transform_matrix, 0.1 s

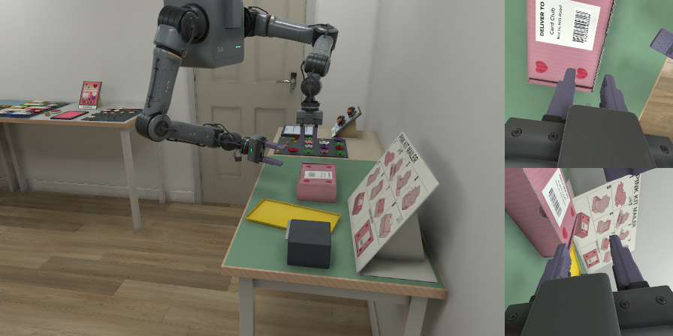R 346 -93 134, 99 3 -14, 14 0 99, 50. L 422 -6 169, 4 -13 -99, -96 -29 0, 33. Base. Camera 846 -1294 605, -42 83 -37, 89 45 -1
right matrix: -0.028 0.141 0.990 0.346 1.000 0.004 0.028 -0.093 0.000 0.990 -0.141 0.134; gripper: 0.050
left matrix: 0.286 -0.957 0.036 0.422 -0.948 -0.289 -0.132 -0.006 0.137 0.004 -0.991 0.169; gripper: 0.033
base: 0.000 0.000 0.000

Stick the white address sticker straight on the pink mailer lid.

right matrix: -0.027 0.140 0.990 0.346 1.000 0.004 0.027 -0.093 0.000 0.990 -0.140 0.133
left matrix: 0.286 -0.958 0.032 0.411 -0.949 -0.288 -0.131 0.013 0.135 0.007 -0.991 0.191; gripper: 0.050
